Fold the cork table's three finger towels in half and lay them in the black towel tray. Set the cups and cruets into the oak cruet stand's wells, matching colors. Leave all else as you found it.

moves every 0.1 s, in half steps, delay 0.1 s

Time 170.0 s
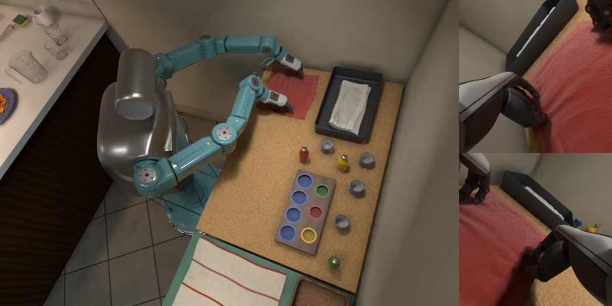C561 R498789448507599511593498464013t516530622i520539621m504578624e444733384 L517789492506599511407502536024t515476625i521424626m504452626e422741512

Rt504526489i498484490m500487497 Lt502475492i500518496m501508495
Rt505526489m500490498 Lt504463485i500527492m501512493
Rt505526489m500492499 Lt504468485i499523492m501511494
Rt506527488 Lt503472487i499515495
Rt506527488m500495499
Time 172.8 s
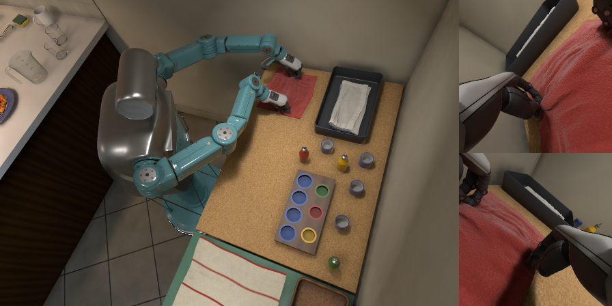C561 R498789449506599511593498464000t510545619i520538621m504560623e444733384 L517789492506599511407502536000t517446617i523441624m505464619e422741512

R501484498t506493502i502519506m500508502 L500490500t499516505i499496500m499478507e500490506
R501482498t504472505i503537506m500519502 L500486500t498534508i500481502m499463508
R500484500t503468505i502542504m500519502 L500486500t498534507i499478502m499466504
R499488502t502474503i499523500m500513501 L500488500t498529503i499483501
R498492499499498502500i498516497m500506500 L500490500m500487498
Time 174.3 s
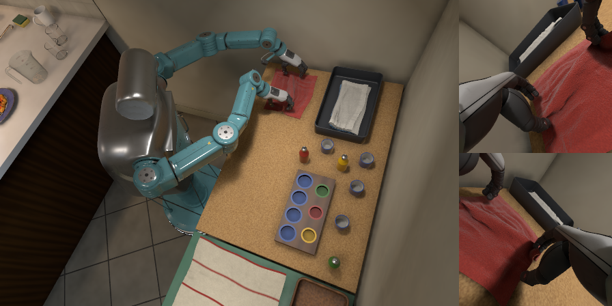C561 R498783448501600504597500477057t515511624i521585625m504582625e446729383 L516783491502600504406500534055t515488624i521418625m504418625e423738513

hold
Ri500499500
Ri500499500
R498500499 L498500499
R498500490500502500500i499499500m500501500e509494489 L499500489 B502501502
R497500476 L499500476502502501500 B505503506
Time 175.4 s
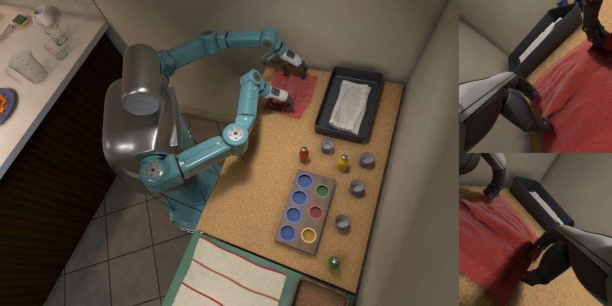C561 R498783448501600503597500477055t515511624i521583626m504581626e456730380 L517783491501600504406500534055t515488624i521418625m504418625e425739516

R498500487500502500500 L502500486
Rm500501500 L498498496
hold
hold
Rm500502500
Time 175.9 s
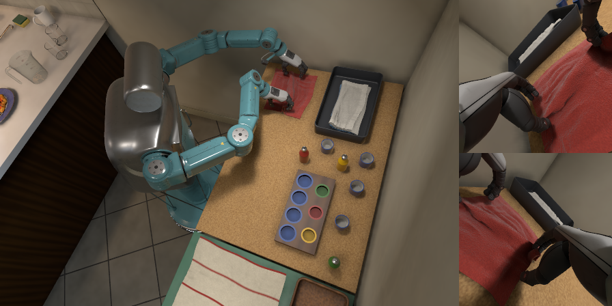C561 R498782447501600504597500477055t515511624i521582626m504581626e459730379 L516783490501600504406500534055t515488624i521418625m504418625e425739517

Rm500502499
hold
hold
R500488500 L499500502
R502478501
R506474500m500499500 L496500502
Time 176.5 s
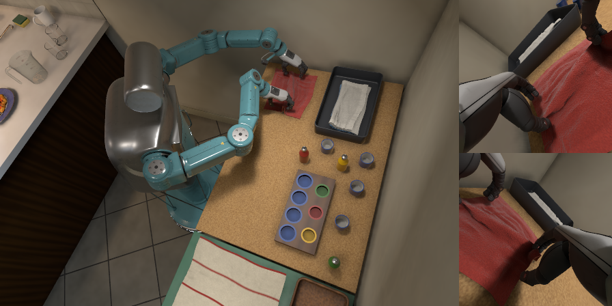C561 R498781448501600504597500477056t515511624i521581626m504583625e459730379 L516783490501600504406500534055t515488624i521418625m504418625e425739517

R508478499i499500499 L495500503
R510486501500504500500 L493500505
R513496500500508500500m500500501 L495500503
R517502501497512500500 L495500503
R521504502497514500500m500499501 L495498503
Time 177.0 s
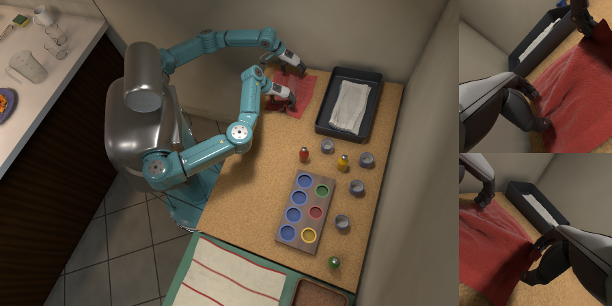C561 R500777448501600503596500473055t515511624i521581625m504583625e459727380 L515783491501600504406500534055t515488624i521418625m504418625e423739519

R519502503497514500500i500501501m500499500 L495498503500498500500
R513502500499512502500
R507502501500506500500
R503502500
hold
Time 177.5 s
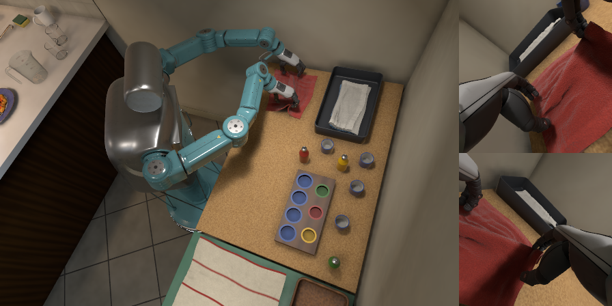C561 R504778448500600502593500464055t515511624i521581626m504582626e456727387 L514782492501600504406500533055t515488624i521418625m504418625e423739519

Ri501501500
Rm501499499
hold
hold
hold
Rm500501501
hold
Ri499500500 L499500502
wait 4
Ri500486500m500516500
Rm500517500
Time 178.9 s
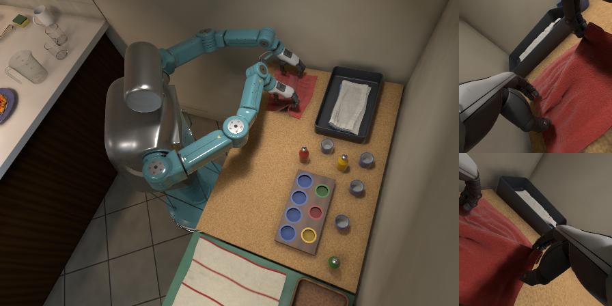C561 R504778448501600502593500464056t515511624i521582626m505582626e456727387 L514782492501600504406500533055t515488624i521418625m504418625e422739520

Ri500488500m500514499
hold
hold
hold
hold
hold
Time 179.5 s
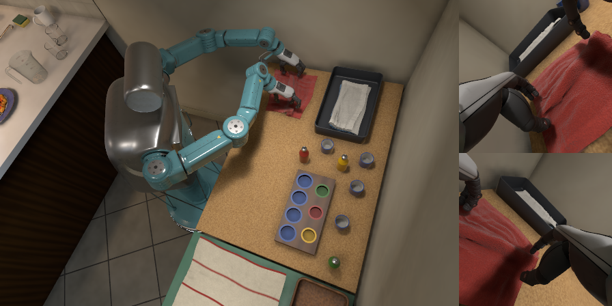C561 R504778448501600502593500464057t515511624i521567626m504600625e456727387 L514782492501600504406500533055t515488624i521418625m504418625e422739520

hold
R504500498i500515500m500494500
R511500496500502500500m500489500 L501502498
R515502494m500488500 L501506498499502502500
R518502494497502500500m500488500 L501510498
R515504494t501505500i500498499m500502500 L500510500
R510506498500502500500t501500500i500500499m500499500 L500510500498500499500
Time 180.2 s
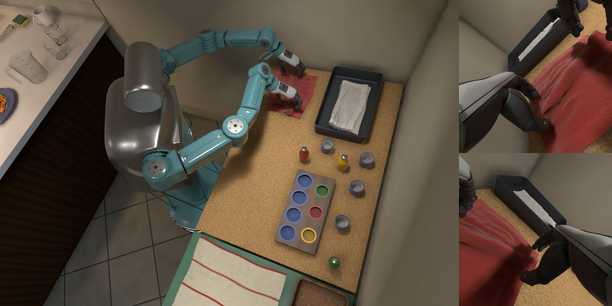C561 R507778447500600501593500463057t515511624i521582626m505587625e455727388 L514783491501600503406500534055t515488624i521418625m504418625e423740519

R504514498t500501500i500499500m500499500 L500510500
R500520500t500498500i500502500m500494500 L502510501
R500524500 L502508501
R500524500 L500508500
R499524502 L498510499
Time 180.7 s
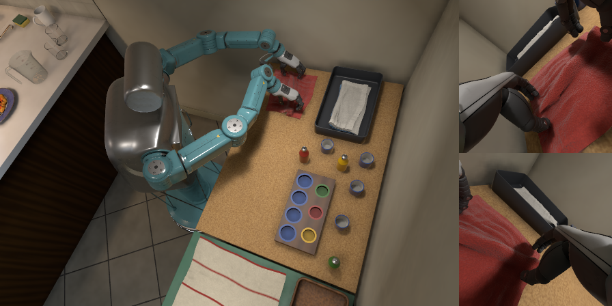C561 R508782446500600501593500462055t515512624i521582625m505583625e454729388 L514786492501600502406500534055t515488624i521418625m504418625e422741519

R500522500 L498510499
R500520500 L501510498
R500518500 L501510498
R500514500 L500508500
R500510500
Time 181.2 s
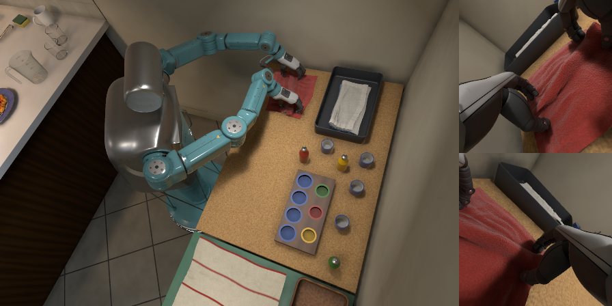C561 R508788447500600501593500462055t515512624i521582625m505582625e453732389 L514789491501600502406500534055t515488624i521418625m504418625e422742518

R500506500
hold
Rm499500500 Lt501501500
hold
Rt500497500i501503501m499503500 Lt501503501i500497500m500498501
Rt500490500i501510501m499510501 L499504502t501510501i500491500m500492501
Rt500482499i501517500m499517500 Lt501517499i501483499m500484500
Rt500475497i500523497m500524499 L497504503t501521498i501480498m500479499
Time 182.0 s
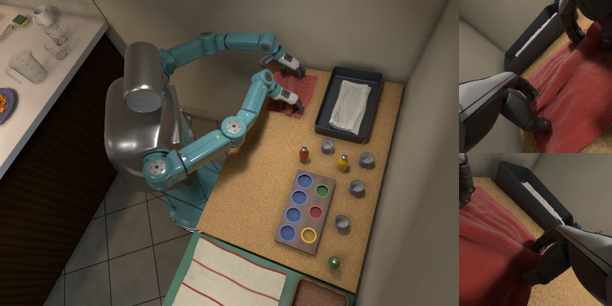C561 R508789447501600501593500462060t515510625i521585626m504584625e453732390 L514789491502600502406501534059t515490625i521416626m504416626e422742518

Rt501474494i500524494m500527497 L496504502t500519497i500483498m500482498
R501504498t501480493i500517494m501523497 Lt500514497m500487498
Rt500494498i500504499m501516497 L499502502t500507498i500502500
Rt500506503i500495503m501507499 L497500503t500498501i500506502m500498500
Rt500509504i500492503m500501500 Lt500485504i500510503m500506502
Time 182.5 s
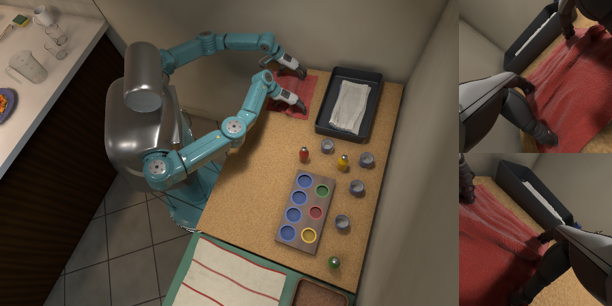C561 R508789446500600501593500462096t516478619i522614621m504617623e453732390 L513789492501600502406500534096t516514622i521394624m504394624e421743519

Rt500507503i500495502m500497501 L497500503t500478504i499512503m500510502
Ri500498501m500493501 L496502502t500473503i499515503m500512502
Ri500498501m500490502 Lt500476501i499514502m500510501
Rm500490502 L497504503t500485500i500509501m500506500
Rt500502501i499498501m500492502 Lt500495499i500503499m500502499
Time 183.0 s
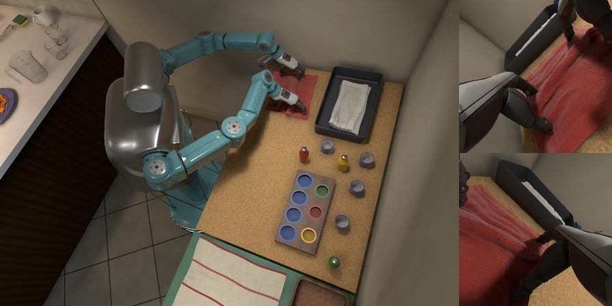C561 R508789446501600501593500462096t515487623i522607624m504613623e453732390 L513789492502600502406501534068t515490626i521409628m504405626e421742520

Rm499493502 L499506502t500502499i500500499
Rm499493501 Lt500504499i500500499m500501500
Rm499493501 Li500501499m500503500
Rt499501500m500494501 Li500502499m500504500
Ri500501499 Lt500503499
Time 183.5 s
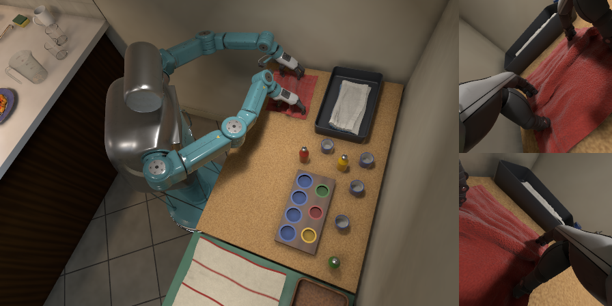C561 R508789446501600501593500462096t515488623i521604625m504607625e453732390 L513789492502600502406501534063t515487625i521411626m504408625e420742520

Ri500502499 Lm500503500
Ri501503499 Li500502500m500503500
hold
Rt500499500i501504498 Lm500503500
Ri500504499
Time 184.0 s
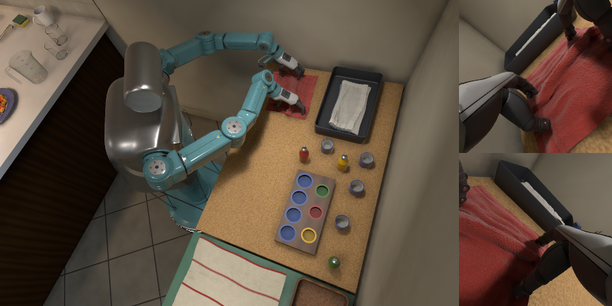C561 R508789446501600501593499462096t515489623i521604625m504606625e453732390 L513789492502600502406501534063t515489624i521412626m504410625e420742520

hold
hold
R499502502498500499500i500501500 L500504500500500500500t500504500i500499500m500500501
R499500502496500492500i500499501 L504502498498500496500t500513501i500492501m500493501
R496498502495500488500t500501500 L504502498497500495500t500520500i500484499m500485500
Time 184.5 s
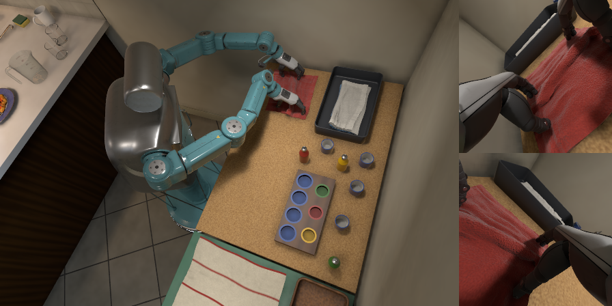C561 R508789446501600500593499462096t515488623i521608623m504606625e453732390 L513789492502600502406501534063t515489624i521412626m504411626e420743520

R493496502494500485500m500499501 L503502497498500493500t500520498i500488499m500483499
R489496504494500485500m500503500 L498504499498500493500t500519496i500491498m500488499
R485494506494500485500t501500500e500496503 L496502502498502493500t501515496m500496500
R481496507496500489500t501500500m500503499 L495502503497500495500t501513496m500499500
R478500508497500495500 L492502504t501510496
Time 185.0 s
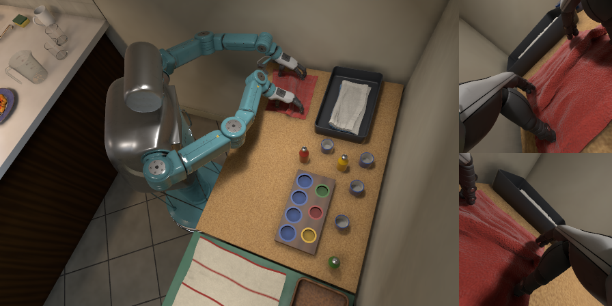C561 R507787447514599496591485462096t515491624i521606624m504605626e453732390 L513788492508600500406507535096t515510623i521394624m504393626e419744521

R478502508t500497499 L492502504
R477504509 L493502502t501503499
R477504509t500494498 L494500500t501499500
R477504509t500492497 L493500502t501498501
R475504511 L493500502t501497501
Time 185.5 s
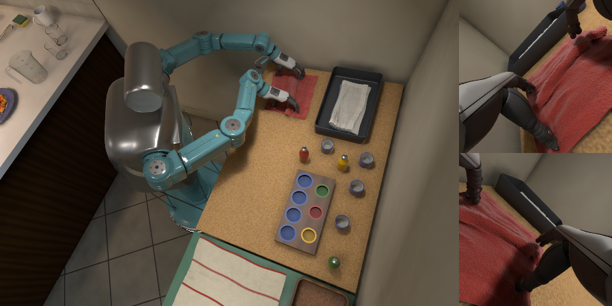C561 R502787448517598494591482462096t516495624i521606624m504606625e452733390 L512788492509600499406509534096t515518621i521394624m504393626e416744523

R475504511 L493500502t501497501
R478502508t500496499 L493500502t501497501
R481502507t500498500 L490502502
R485502506t500499500 L490502502t502498500
R488502505t500499500 L493502502t502499500
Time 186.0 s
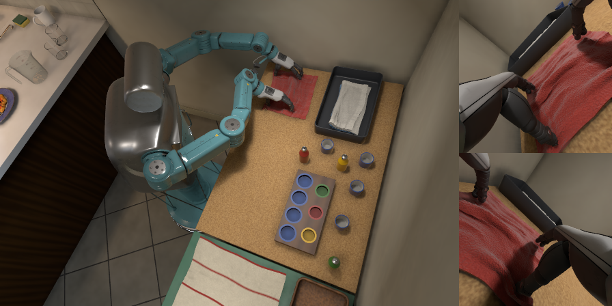C561 R496787450517598494591482463096t516493623i521606624m504606625e452733391 L510788493509600499406509534096t515513622i521394624m504393626e415744524

Rt500499500 L496502502t502499500
R496504502
Lt502499501
hold
Rt499496499 Lt503498500
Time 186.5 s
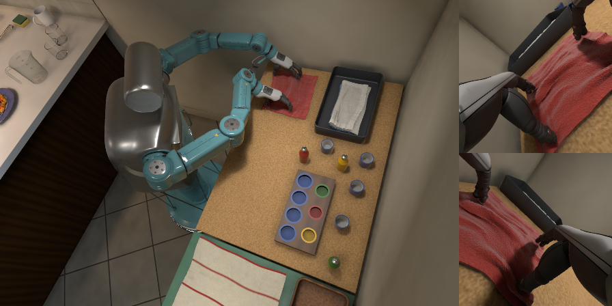C561 R495787451517598494591482463094t516497624i521606624m504606625e451733392 L509788493509600499406509534096t515509623i521394624m504393626e414744525

Rt499495499
hold
hold
hold
hold
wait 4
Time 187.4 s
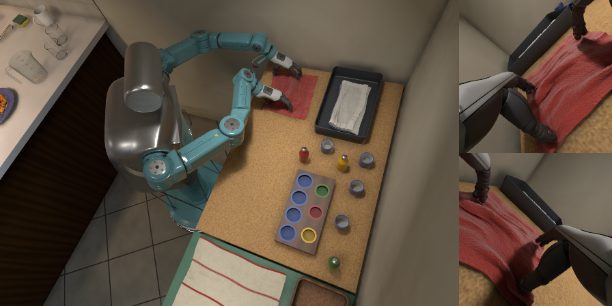C561 R495787451517598494591483463094t516497624i521606624m504606625e451733392 L508788493509600499406509534096t516509623i521394624m504393626e414744525

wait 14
R499496502t499500501i500495501m500498500 L500494500t500494503i500502501m500502500
R499488502t499509501i500488501m500493500 L500486500t500486503i500507502m500507500
R500486500500500500500t499512500i500485501m500488500 L503482500500500500500t499484501i500511501m500512500
R501488498500500503500t499509499i500487500m500488500 L506484500t499490500i500513501m500512500
R504494498t500507499i500487500m500488500 L508490499502500501500t499494499i500510500m500512500
R507498498500500506500i500489500m500488500 L511496499t500492500i500510500m500512500
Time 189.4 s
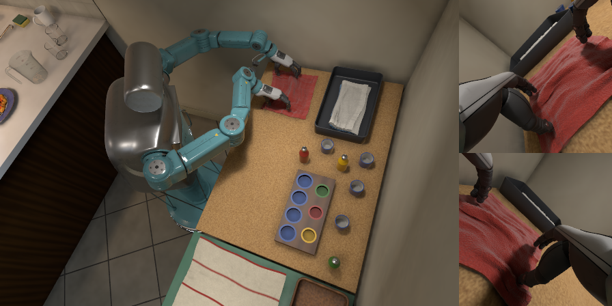C561 R495785451515599495591484463070t515508625i521590625m504595625e452732391 L509785493509600499406508534073t515494625i521406626m504405625e414743525

R510498498502500507500t500505500i500495500m500488500 L513498498503502503500t500497500i500509500m500512500
R510498498502500507500t500504500i500498500m500499500 L514500496503502503500t500497500i500509500m500505500
R508500496501500508500t501517498i500491499m500498499 L517500496503500503500t500498500i500503500m500505500
R508500499501500508500t500499500i500499500m500499500 L518500497503500503500i500503500
R508500499501500508500t500509499i500493499m500492499 L517500496503502503500t500497500
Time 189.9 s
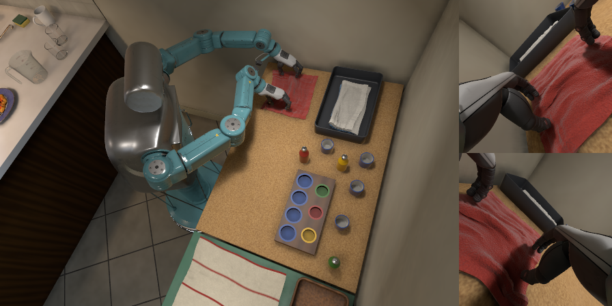C561 R497784450509599495592490463049t516517624i521578625m504584625e452731391 L512784492507600501407506535054t515488625i521419626m504418626e419742522

R508500499502500507500t499494501i500504501m500497501 L517502496t500494499i500506499m500502499
R507500498502500507500 L515500497502500501500t500499500i500501500m500501500
R507502498500500506500 L513502498503500503500
R504506498502500504500t500497500i500501500 L508506496m500499500
R503512500500500503500 L506510500
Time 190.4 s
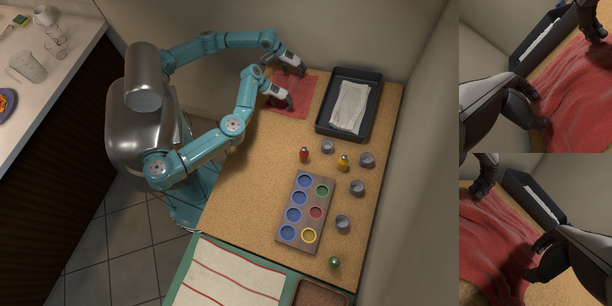C561 R498784450502600496593496462049t515516625i521579626m504580626e452731391 L517785491504600504407503536048t515485625i521422626m504422625e423741518

R501516498 L503512500
R500516500 L500514500
R500514500 L500514500
R500512500 L500512500
R500510500 L500510500
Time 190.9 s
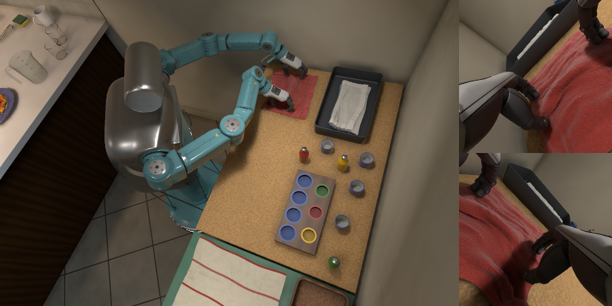C561 R499788450501600496593498462050t515514624i521579626m504580626e451732392 L517788491504600504407503536049t515485625i521422626m504421625e424742517

R500508500 L500506500
L500506500t500500499
Rt501500500 Li501500499
Rm500500499
hold
Rt501503500i500497500m500496500 Lt500497500i500503500m500502500
R500504500t501509500i500491500m500491500 L500502500t500492500i500508500m500508500
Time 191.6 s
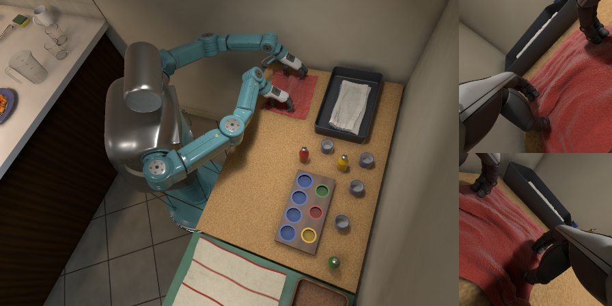C561 R499789450501600497593498462050t515514624i521579626m504580625e451733392 L517789491504600504407503536050t515486624i521421625m504421625e424743516

Rt501512500i500488500m500488500 Lt500488500i500512500m500512500
Rt500512500i500487500m500488500 Lt501488500i500511500m500512500
Rt500501500i500493500 Lt501489500i500510500m500511500
Rt501516497i500489497m500496498 Lt501490500i500505500m500505500
Rt503531491i499481493m500492496 Lt500497500i500505500m500504500
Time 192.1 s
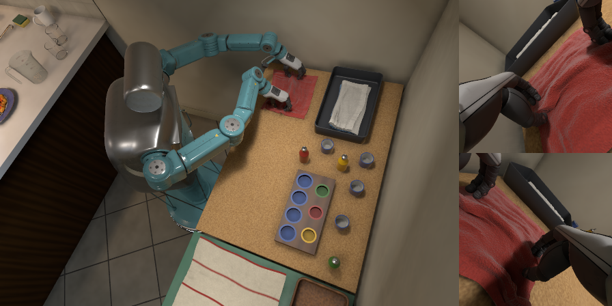C561 R498789450501600497593498463032t515519625i521567626m504566626e451733392 L517789491504600504407503536026t515475624i521434625m504434625e424743517

Rt504541485i499477490m500489495 Lt500496500
Ri499483493m500490497 Lt501493498i499505498m500503499
R500500500t503522490i499485494m501492498 Lt502479493i499513495m500507497
Rt503523489i500484493m501493498 Lt503470488i499519492m500511495
Rt503522490i501483493m501493498 Lt502478491i499514495m500508497
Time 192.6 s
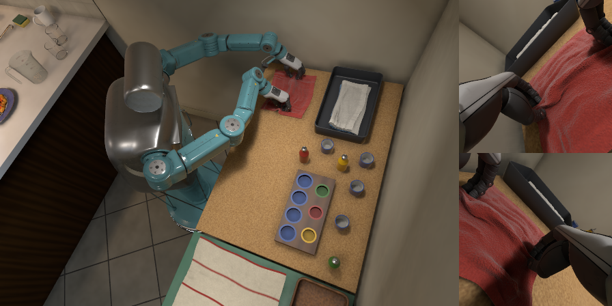C561 R499789450501600497593498462002t516539621i519555623m504557622e451733392 L517789491504600504407503536010t516465623i521441624m504440624e424743517

Rt503523489i499482492m500492497 Lt502482493
Rt502523490i494484494
Rt501517494i493490497m500493499 Lt502486495i500509497m501505499
Rt501511497i495493498m500495500 Lt501491497i500507498m500503499
Rt501506499i498494499m500496500 Lt501495499i500504499m500502500
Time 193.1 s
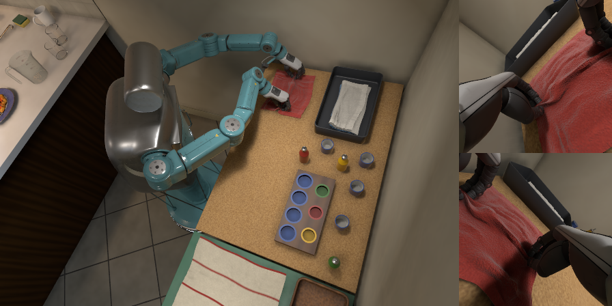C561 R499789450501600497593497462000t515540622i523553624m504556624e451733392 L517789491504600504407503536005t515462622i520443624m504442624e424743517

R500504500t502504500i498495499 Lt500497500i500503500
Rt502508498i499493498m500495499 Lt501493498i500505498m500503499
Rt504519493i498486494m501492497 Lt502483494i500512496m501507498
Rt505527488i498481491m501489495 Lt503474488i499518492m501510496
Ri498481491 Lt503474488
Lt503474488m500509496
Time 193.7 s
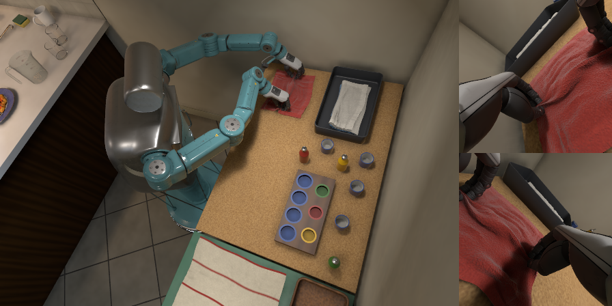C561 R499789450501600496593497462000t514539623i521552625m504555625e451733392 L517789491504600504407503536004t515463623i520444624m505443625e424743517

Rt505527487i498480491m500489495 Li501518492m500509496
Lt504474488m500510496
Rt505528487m500488495
Ri499480490 Lt502473488
Ri499479490 Li495517493
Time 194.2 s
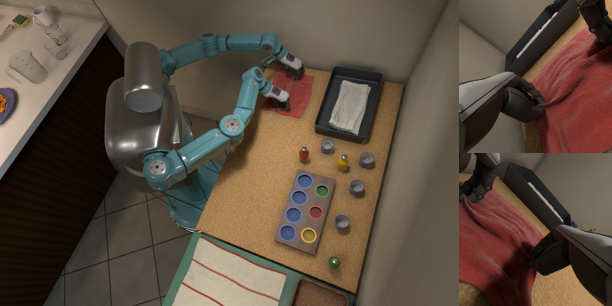C561 R499788450502600497593497463000t513538623i520552625m503554625e451733392 L517789491504600504407503536003t516463623i525445624m504444625e424743517

Rt505529487
Lt503472487m501511495
R497508500t505530486m502489494
Ri498479490m502488494
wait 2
R497504500 L500498500m500511495
R497500500 L500494500
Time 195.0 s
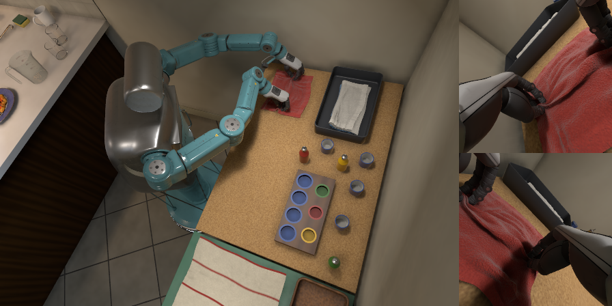C561 R499788450502600497593497462000t513538624i522551625m502552625e451733392 L517789491504600504407503536002t516463623i529448624m505444625e424743517

R497496500 L500490500
R497490500 L500486500t503471487
R498484499t505530486i497479490 L502482501
R501480498e505482497 L502480501i491515493
R501478498t505531486 L500478500m501511495
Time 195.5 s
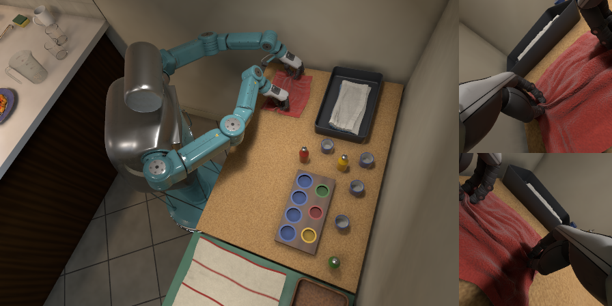C561 R499786450501600497593498463000t514538624i522550626m502551625e452732391 L517786491504600504407503536001t516462623i529448624m504444625e424742517

R500474500 L500474500i493517492
R500474500m503489495 L500474500t505471487i496519491
R500476500i497478489 L502478501i499520491
R498482499t505532485 L500482503e503484505
R500486500m503489494 L499486502m499512494
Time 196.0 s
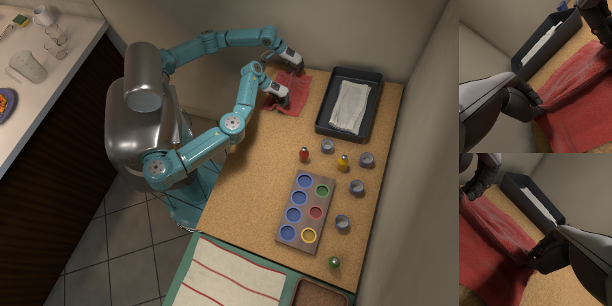C561 R499780450501600497593498462000t514538624i522550626m502551625e453728391 L517780491504600504407503536002t512462624i522446625m505444626e425739518

R500492500 L500492500t506470486
hold
Lm501512494
Li496520491
R500498500 L499498502
R501494498 L500494500
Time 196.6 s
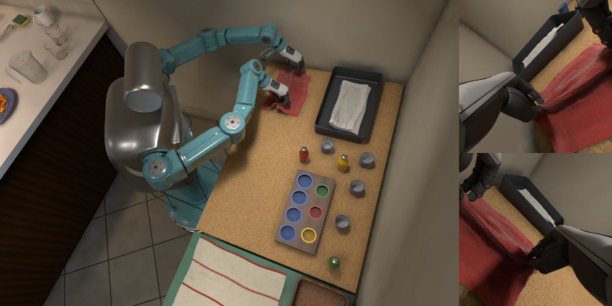C561 R499778450501600496593498462000t514538624i522550626m503551626e453727391 L517778491504600504407503536002t513462624i523446625m503445625e425737518

R501488498503498500500 L500488500
R500482500504498498500 L500482500i497520490
R498476499503498497500 L500474500500498497500
R500468497501498496500 L500466500t506469486
R503460497501496496500e510470488 L501460498498496496500
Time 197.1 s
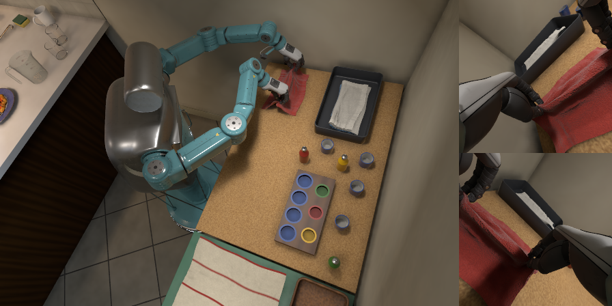C561 R499774450503600499593497464000t514538624i522550626m503551626e455725389 L517774491505600504407503536002t512463624i521446625m503445625e425736519

R504456498501496493500e510460488 L503456500500496494500m502512494
R503454497501496493500e510464488 L503454500499496492500
R505452497501494493500 L504454498499496492500
R507450495501494490500 L507450498498494490500
R511452493499494489500 L508450496496494489500
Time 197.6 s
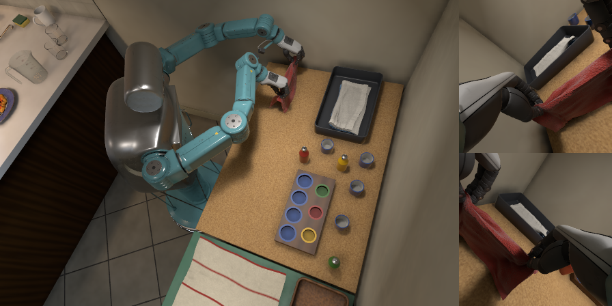C561 R500762449509600500594491467000t514538624i522550626m503551626e458717386 L518762491511599503406509532002t511462624i520446625m503445626e424732520

R514454493500492487500 L508452496496494489500
R515456492500492487500 L511456496499494489500
R516456490500494487500 L512458495499494489500
R518458491499492489500 L514458493498494487500
R522460492499492489500 L516460493496492489500
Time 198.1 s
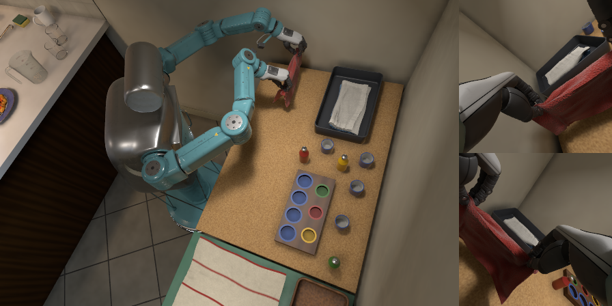C561 R504749447521598501594480473000t514539624i522551626m503551626e460711381 L521749489521598502406520526002t511462624i520446626m503445626e425729521

R525462489499492489500 L519460493498492490500
R527462489499492489500e505474478 L522462492499492489500
R530462489499492489500 L525464492499492489500
R532462487499490489500 L526464491499492489500
R536466486499490489500 L527464489499490489500
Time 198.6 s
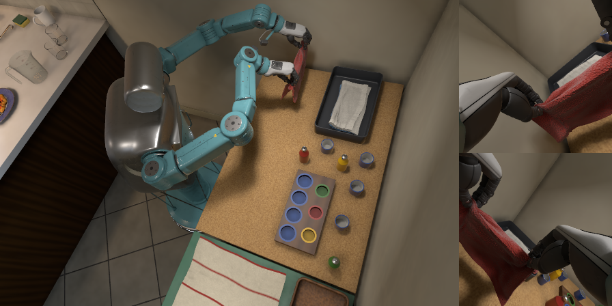C561 R511738445531595502594470481000t514539624i522551626m503551626e461705376 L527738487530595502406530519002t511462624i520446626m503444626e428727518

R537466484499490489500 L530466489499490489500
R536470486501490490500 L530470489501490490500
R534474487499492492500 L529474490501490490500
R532478487501492493500 L523478491501492490500
R526482491501494493500 L519484493501494493500
